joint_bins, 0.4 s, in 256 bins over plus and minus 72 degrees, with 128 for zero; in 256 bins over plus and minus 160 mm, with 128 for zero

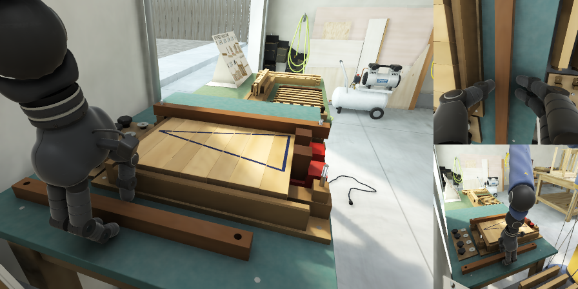R joints 91 -9 -125 80 -69 3 75, 719 150 34, 6 -23 -97, -24 94 -24, 41, tips 0 -33 177, 15 30 178, -15 30 178. Torso joints 847. Base. Camera 415 316 310, 49 -74 -46, -83 -55 1

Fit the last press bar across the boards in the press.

128 144 132 139 147 127 123 64 128 128 129 128 128 128 128 128 128 131 128 128 128
